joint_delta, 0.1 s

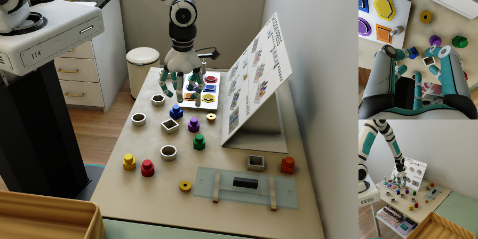R joints -29 33 120 0 27 133, 444 210 890, -1 -1 -100, -25 -97 1, 56, tips 0 -36 147, 35 -11 147, 21 29 146, -21 29 146, -34 -11 146. Torso joints 745. Base. Camera 834 -488 1418, -39 68 -62, 87 49 -1

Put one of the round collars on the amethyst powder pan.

R567504514500481429501t500500500i500500500m500500500r500500500l500500500 B500500500
